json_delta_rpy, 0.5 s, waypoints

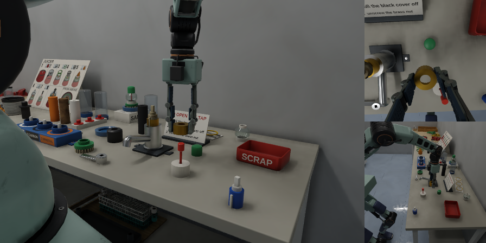R 548 230 108, 0 0 -100, 37 -93 0, 45. Camera 12 -234 299, 73 63 -25, 66 -76 1

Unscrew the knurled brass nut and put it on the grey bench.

{"arm": {"position": {"x": -1.5, "y": -19.3, "z": -78.2}, "rotation": {"roll": -0.1, "pitch": 0.1, "yaw": -1.8}, "grip": 0.25}}
